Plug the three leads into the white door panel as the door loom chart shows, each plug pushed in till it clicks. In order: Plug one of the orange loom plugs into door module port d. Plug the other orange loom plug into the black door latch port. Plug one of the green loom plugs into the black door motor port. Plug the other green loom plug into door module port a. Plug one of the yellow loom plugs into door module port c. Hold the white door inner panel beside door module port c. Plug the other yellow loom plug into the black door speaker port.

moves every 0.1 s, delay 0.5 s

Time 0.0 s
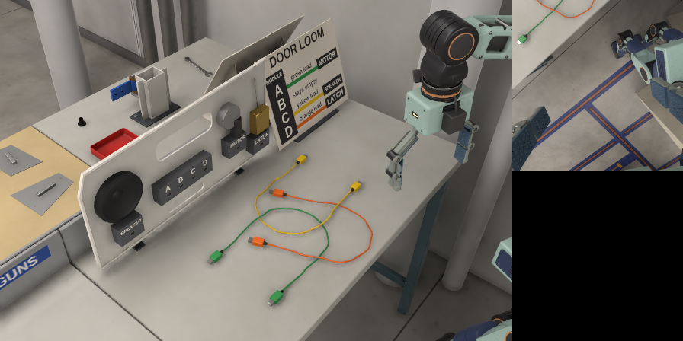C542 R583676440509600500589492544138e658628466

hold
B500501500
B500504500
B499508500
B499513500
B499517500
B499521500
B498524499
B498527499
B498529500
B498532500
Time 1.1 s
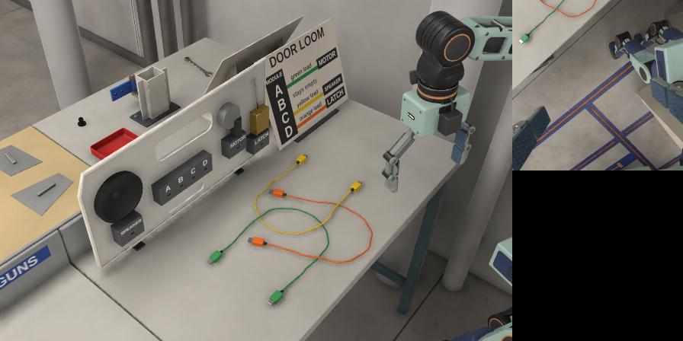C542 R580676438509600499589492544138e654628464

B498534499
B498536499
B498537500
B497538500
B497539499
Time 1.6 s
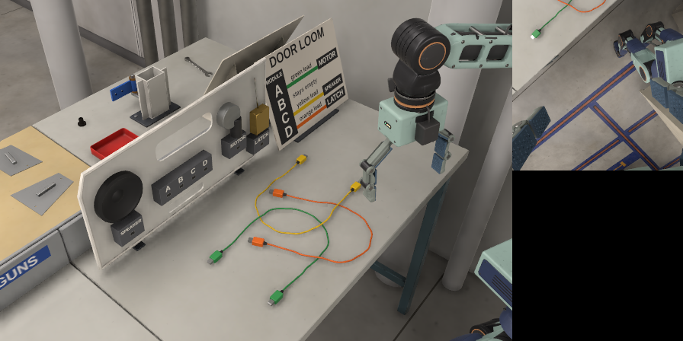C542 R568676431509600499590492544138e641628456

B498539499
B498538500
B498536500
B497535499
B498532499
